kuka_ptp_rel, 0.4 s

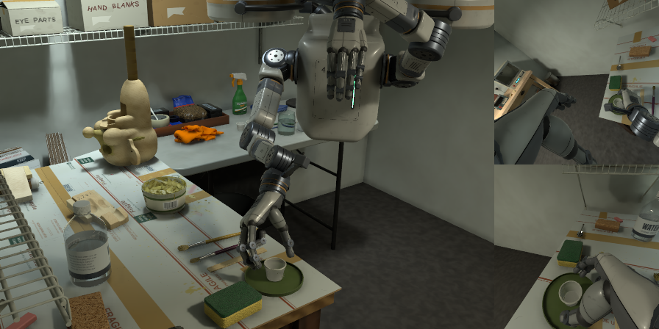R joints 49 6 -32 61 -1 -61 88, 677 -98 48, 43 39 -81, 68 -73 1, 70, tips 15 4 125, 24 89 125, 6 90 126, -10 40 66, -22 39 59. L joints 116 9 -75 62 74 -97 51, 531 2 376, 0 0 -100, -100 0 0, 96, tips 15 12 123, 21 -106 124, 4 -106 125, -13 -107 122, -28 -104 102. Torso joints 622. Camera 1551 23 615, -91 -18 -38, -20 98 0

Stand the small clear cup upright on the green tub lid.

R: PTP_REL {A1 2.74, A2 5.04, A3 -0.07, A4 12.73, A5 6.04, A6 -12.44, A7 -2.21}
R: GRIP(71.0)
L: PTP_REL {A1 0.02, A2 -0.04, A3 0.00, A4 -0.06, A5 0.00, A6 -0.01, A7 -0.03}
